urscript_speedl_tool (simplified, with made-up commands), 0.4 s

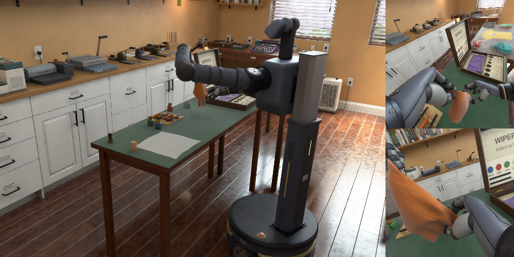R 100 613 2081, -75 57 -32, -47 -13 87, 20, tips 15 27 125, 24 62 126, 6 61 126, -10 40 66, -22 39 59. L 33 455 2044, 48 87 14, 28 0 -96, 0, tips 16 -37 125, 24 -48 125, 6 -47 125, -10 -43 56, -22 -42 51. Base. Camera 1510, 1 37 93, 100 -3 0

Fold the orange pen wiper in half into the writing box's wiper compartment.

right: speedl(in_tool([0.000, 0.000, 0.000, 0.00, 0.00, 0.00]), a=5)
right: rq_move(250)
right: set_thumb([0.000, 0.019, 0.000])
right: set_index([0.000, -0.020, 0.000])
right: set_middle([0.000, -0.019, 0.000])
right: set_ring([0.000, 0.000, 0.000])
right: set_little([0.000, 0.000, 0.000])
left: speedl(in_tool([0.000, 0.000, 0.000, 0.00, 0.00, 0.00]), a=5)
left: rq_move(255)
left: set_thumb([0.000, 0.000, 0.000])
left: set_index([0.000, 0.000, 0.000])
left: set_middle([0.000, 0.000, 0.000])
left: set_ring([0.000, 0.000, 0.000])
left: set_little([0.000, 0.000, 0.000])
set_base([0.000, 0.000, 0.000])
